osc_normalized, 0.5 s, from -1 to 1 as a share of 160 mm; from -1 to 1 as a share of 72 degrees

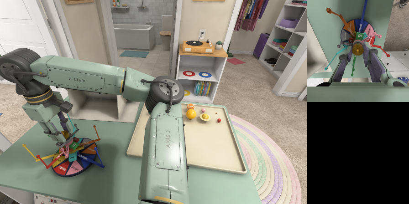R 591 287 149, 0 0 -100, -96 27 0, 30. Base. Camera 242 -6 532, 79 -6 -61, -7 -100 0

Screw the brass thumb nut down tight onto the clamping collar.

[-0.003, 0.003, -0.001, 0.001, 0.000, -0.804, 0.66, 0.000, 0.000, 0.000]
